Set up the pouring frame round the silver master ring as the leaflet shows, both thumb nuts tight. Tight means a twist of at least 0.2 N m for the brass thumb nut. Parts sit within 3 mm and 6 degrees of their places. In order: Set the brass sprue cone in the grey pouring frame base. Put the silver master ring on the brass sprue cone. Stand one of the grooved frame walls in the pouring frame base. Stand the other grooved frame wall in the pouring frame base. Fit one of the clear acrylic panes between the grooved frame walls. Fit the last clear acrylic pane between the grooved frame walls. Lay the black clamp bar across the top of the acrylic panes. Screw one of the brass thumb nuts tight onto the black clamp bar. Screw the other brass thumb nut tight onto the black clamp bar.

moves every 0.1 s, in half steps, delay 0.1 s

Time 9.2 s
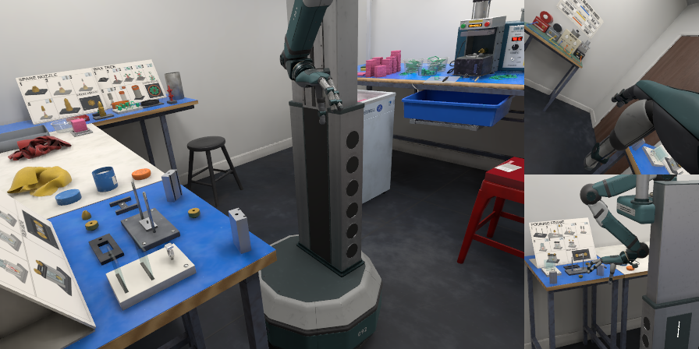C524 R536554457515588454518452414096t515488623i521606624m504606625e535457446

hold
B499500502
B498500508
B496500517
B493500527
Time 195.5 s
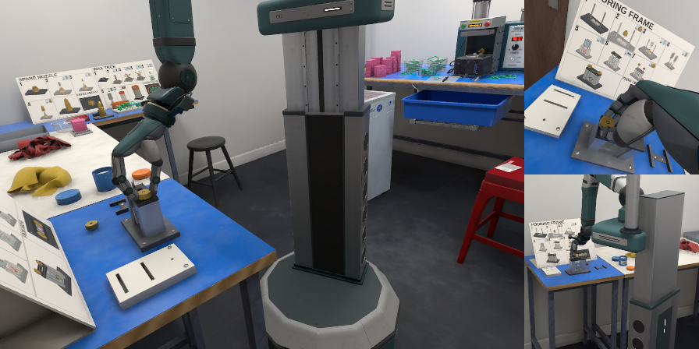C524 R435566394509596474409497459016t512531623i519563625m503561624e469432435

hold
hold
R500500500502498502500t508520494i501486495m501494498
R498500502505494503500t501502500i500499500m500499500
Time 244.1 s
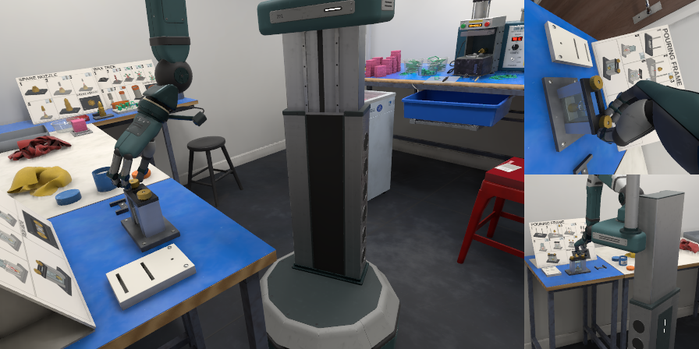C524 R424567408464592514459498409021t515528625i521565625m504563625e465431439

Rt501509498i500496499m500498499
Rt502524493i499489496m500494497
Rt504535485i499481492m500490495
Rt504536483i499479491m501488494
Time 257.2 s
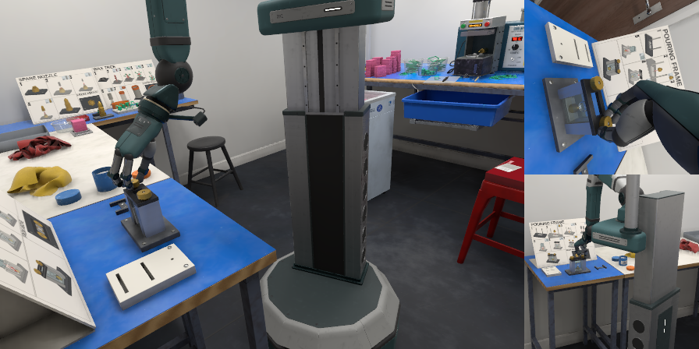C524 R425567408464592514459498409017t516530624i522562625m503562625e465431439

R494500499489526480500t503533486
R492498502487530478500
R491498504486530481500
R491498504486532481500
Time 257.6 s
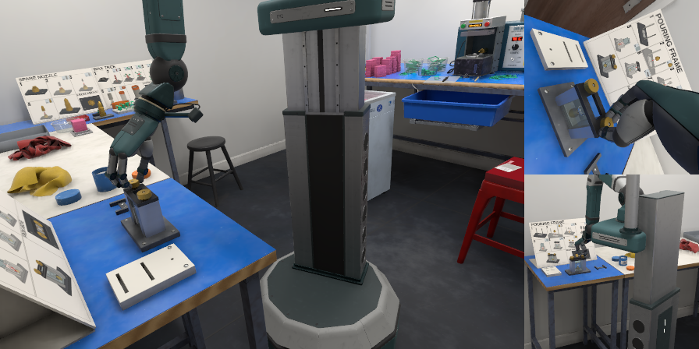C524 R425567408477597512446497416018t513530624i517562625m504562625e465430440

R493498504484532481500
R491498506484532483500
R492500508484530485500t510535485
R492500508482532485500
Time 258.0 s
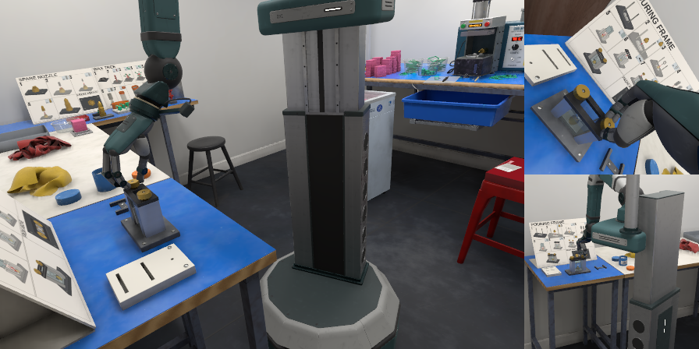C524 R424567407492600504429497430017t510529624i518561625m504562625e464429441

R492500510481532486500
R492500510481532488500
R492500512481532488500t515535485i502480492
R492500512481532488500
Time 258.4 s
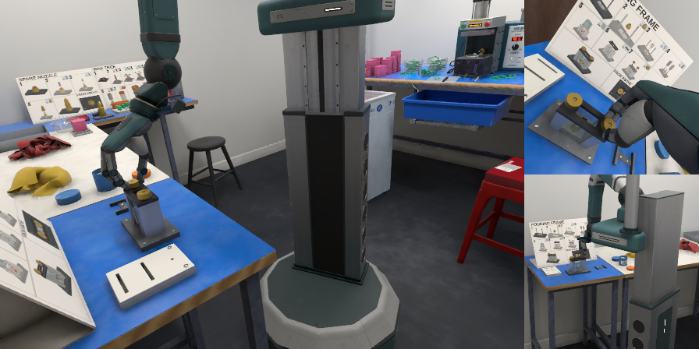C524 R424567407501600493415497447017t506530623i518560624m505563625e463430442

R494500511479532490500t518535485i501482492
R496500511477532491500
R496500509480528492500t519534485i497483492m500485494
hold
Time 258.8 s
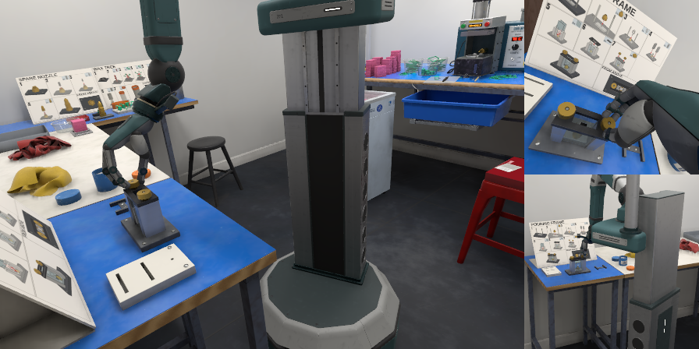C524 R424567408505597478406497466015t506532623i524559625m505564625e462431443

Rt520532485i495481491m500485493
R497500503498502500500
Rt520533485i498477490m500488495
R500500500
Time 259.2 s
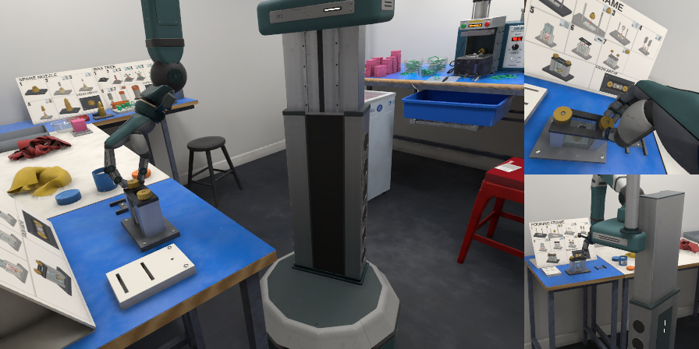C524 R424567408505596472404497473016t508531623i520562625m504561625e462431444

R500500500500500500500t521534484i500477490m501489495
hold
hold
Rt520533484i494476489
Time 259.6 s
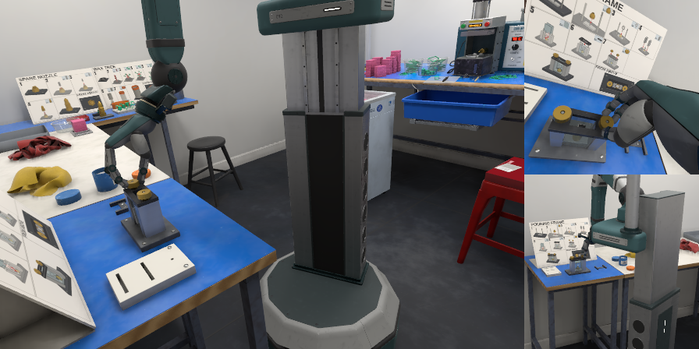C524 R424567409505596473404497472014t510532623i526561625m504561624e461431444

hold
Rm500492496
Rt507532486i505476490m501491496
hold
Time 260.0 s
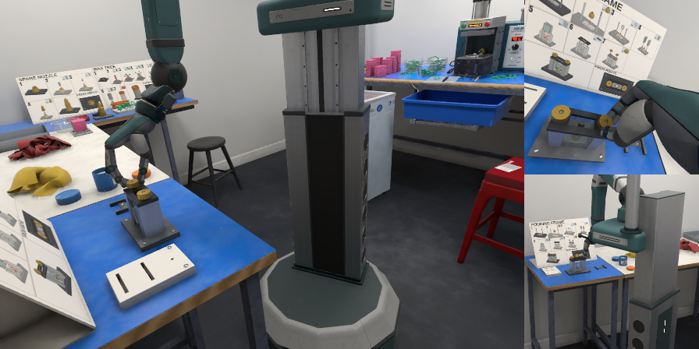C524 R423567409505596473404497473015t512531623i515563625m504558623e461431444

R500498492500500500500t504517495i501487496m501496499
R500498492502496502500t502499500i492499499m499500500
R502498491509486504500t503497501i492503500m499502500
R502498491520472508500t504496500i496504500m500503499
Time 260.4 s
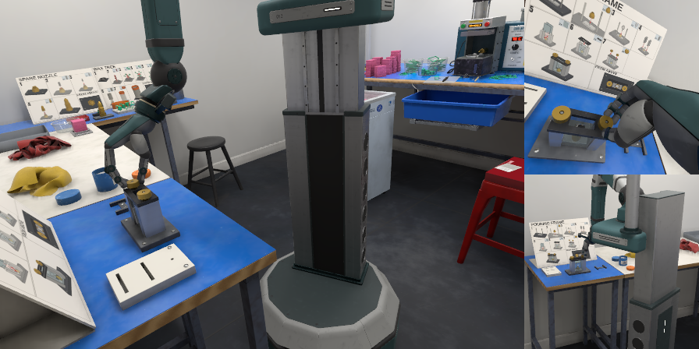C524 R423567409505596474404497471018t508529623i518564625m503560624e462431444

R502498491530458514500t505493500i499507500m500507500
R504500491538442522500t505494501i502507500m501509501
R507500492541432530500t504496501i502503500
R509502494541428536500t502500501i504499500m501503501
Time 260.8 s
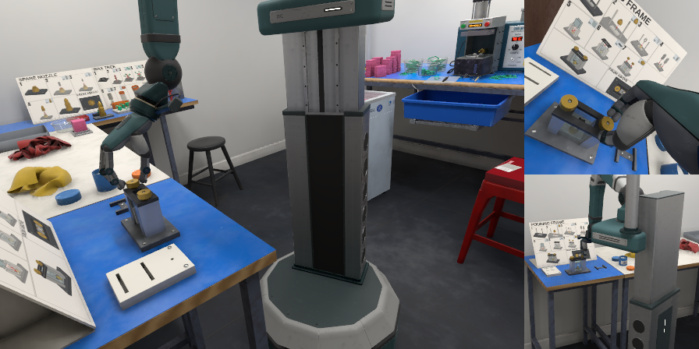C524 R424567408497600497420496440033t514522624i517572626m504568624e464429442

R509502496535434537500
R510504498529444537500
R508502498519460529500i501500500
R503500497509480514500
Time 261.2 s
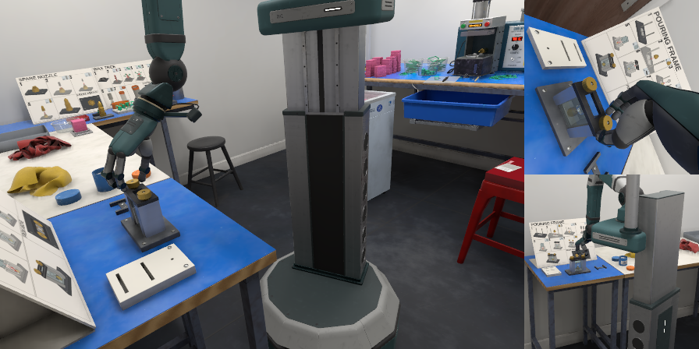C524 R424567408468594513454497411032t515523625i520570626m504570625e465431440

R502500498i501500500
R500500500500500500500
R502500500
hold
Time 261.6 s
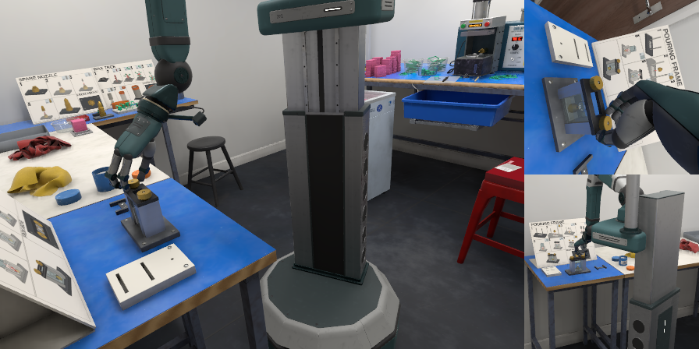C524 R424567408464592514459498409032t515523625i521570626m504570625e465431439

Rt500506500i500495500m500495500
hold
Rt500506500i500494500m500495500
Rt500501500i500494500m500495500
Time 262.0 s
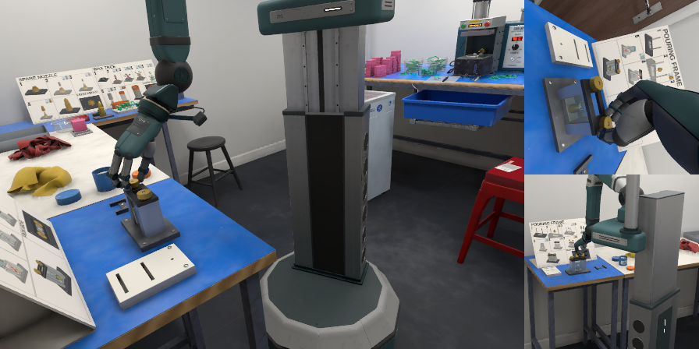C524 R425567408464592514459498409024t515527625i521566626m504566625e465431439

Ri500494500m500495500
Rt500500499i500499499m500498500
Rt501516496i500491497m500497499
Rt503530490i499484494m500493497
Rt504538484i499477491m500489495
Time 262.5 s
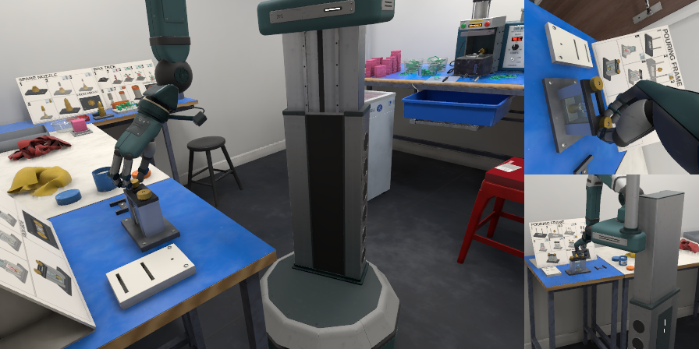C524 R425567408464592514459498409019t515529624i521562625m504563626e465431439

Rt504536484i499477490m501489494
R496500499497506495500i498477490m501487494
R492500500493518485500i495481492
R492500500487526480500
